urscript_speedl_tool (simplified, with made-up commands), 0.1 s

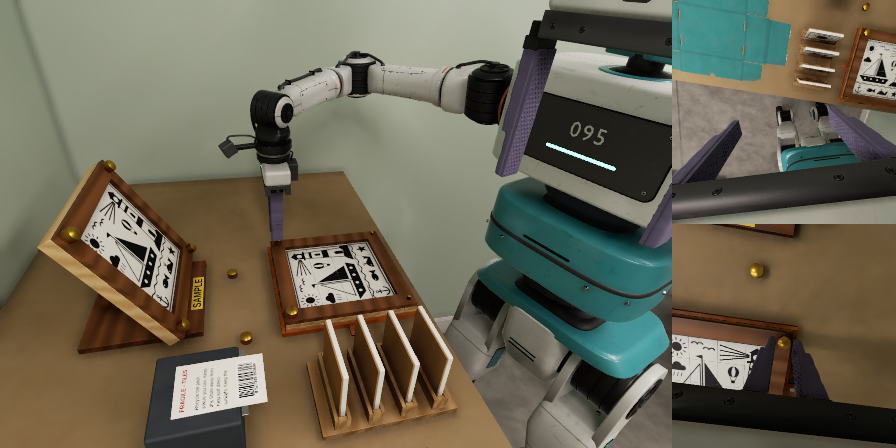R -106 467 705, 0 100 0, -24 0 97, 24. L 220 154 314, 0 100 0, -52 0 86, 128. Base. Camera 1391, 2 53 85, 100 -5 0

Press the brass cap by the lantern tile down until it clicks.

right: speedl(in_tool([0.000, 0.000, 0.000, 0.00, 0.00, 0.00]), a=5)
right: rq_move(247)
left: speedl(in_tool([0.000, 0.000, 0.000, 0.00, 0.00, 0.00]), a=5)
left: rq_move(0)
set_base([0.000, 0.000, 0.00])
